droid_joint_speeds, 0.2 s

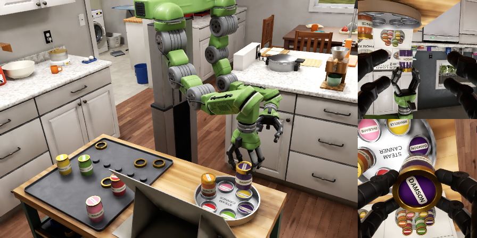R joints 20 36 30 50 116 153 97, 606 -392 219, 0 0 -100, 100 -3 0, 39, tips 19 -27 146, 18 27 146, -18 28 146, -18 -28 146. L joints -9 -17 34 81 84 -74 -139, 515 -72 159, 38 -86 -34, 92 40 0, 67, tips 19 42 146, 18 -41 147, -18 -42 146, -18 42 146. Torso joints 825. Base. Camera 1075 -1181 883, -62 63 -46, 73 68 -5

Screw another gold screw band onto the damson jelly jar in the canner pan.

[-0.01, -0.28, 0.53, -0.30, 0.11, -0.13, -1.90, 0.81, 0.000, 0.000, 0.000, 0.000, 0.000, 0.000, 0.000, 0.000, 0.000, 0.000, 0.000, 0.000, -0.33, 0.20, -0.05, -0.15, -0.19, 0.28, 0.04, 0.46, 0.000, 0.000, 0.000, 0.000, 0.000, 0.000, 0.000, 0.000, 0.000, 0.000, 0.000, 0.000, 0.000, 0.000, 0.000, 0.00]
